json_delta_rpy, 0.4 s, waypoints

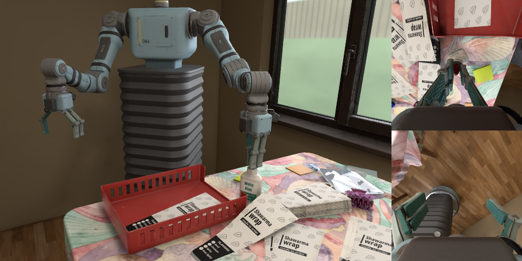R 454 -211 152, 0 0 -100, 0 -100 0, 120. L 454 445 133, 0 1 -100, -70 -72 0, 13. Camera 1290 485 466, -93 -24 -28, -25 97 1

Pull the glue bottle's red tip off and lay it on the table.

{"right": {"position": {"x": 2.5, "y": 11.0, "z": -5.1}, "rotation": {"roll": 2.5, "pitch": -0.9, "yaw": 4.0}}, "left": {"position": {"x": -0.4, "y": -0.7, "z": 18.8}, "grip": 0.00}}
